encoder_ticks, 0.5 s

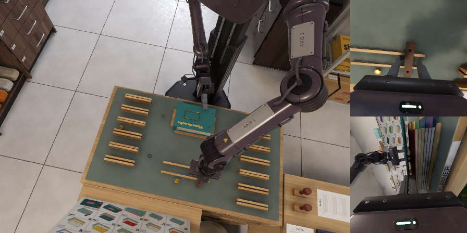R joints -24 2 -46 80 3 24 -103, 308 167 64, 74 67 -9, -7 -5 -100, 2. L joints 81 37 -127 64 -49 11 -27, 536 332 33, 0 0 -100, -49 87 0, 42. Torso joints 906. Base. Camera 770 323 988, -34 -22 -91, -65 76 6
1778,2066,1526,2954,2086,2325,872,2,2975,2465,605,2773,1494,2170,1742,42,906,0,0,2048

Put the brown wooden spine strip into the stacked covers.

1778,2066,1526,2955,2086,2322,872,11,2975,2466,605,2776,1496,2164,1744,0,906,0,0,2048
